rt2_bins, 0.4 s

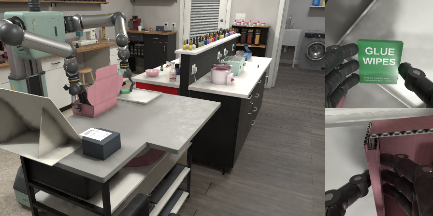R 489 -153 46, 17 0 -99, 0 100 0, 4, tips 0 -13 145, 23 9 146, 0 9 146, -23 9 146. L 547 205 62, 1 -1 -100, 77 64 1, 51, tips 0 35 145, 23 -34 147, 0 -34 147, -23 -33 147. Base. Camera 1508 -1204 588, -41 84 -36, 90 44 1

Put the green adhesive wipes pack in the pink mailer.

0 128 128 128 128 128 128 255 128 128 128 128 128 128 128 128 128 128 128 128 109 99 149 127 129 182 182 128 128 128 128 128 128 128 128 128 128 128 128 128 128 128
